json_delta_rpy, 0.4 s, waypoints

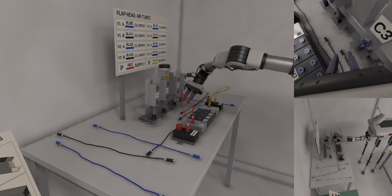R 886 -125 932, 33 48 -81, 91 -38 15, 29. Base. Camera 454 1015 1300, 51 -81 -28, -85 -53 1

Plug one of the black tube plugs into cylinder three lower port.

{"arm": {"position": {"x": 12.5, "y": 20.4, "z": -65.8}, "rotation": {"roll": -0.2, "pitch": -0.1, "yaw": -4.5}}, "base": {"forward": 0.2, "left": -0.2, "turn_left": 0.0}}
